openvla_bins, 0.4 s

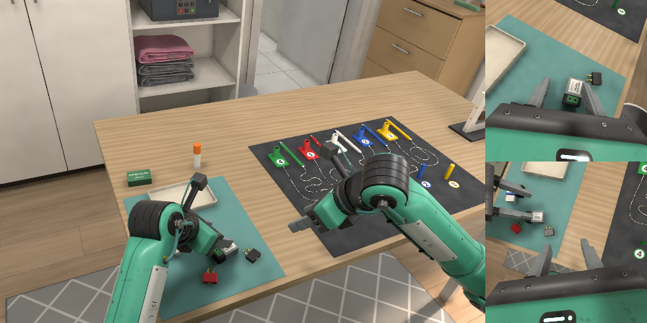R 121 114 778, -51 39 77, 62 -45 64, 50. L -56 155 830, 43 26 87, 72 47 -50, 55. Camera 1493, 8 -78 -62

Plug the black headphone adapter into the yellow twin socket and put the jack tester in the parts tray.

128 128 128 128 128 128 116 119 143 109 126 143 139 128
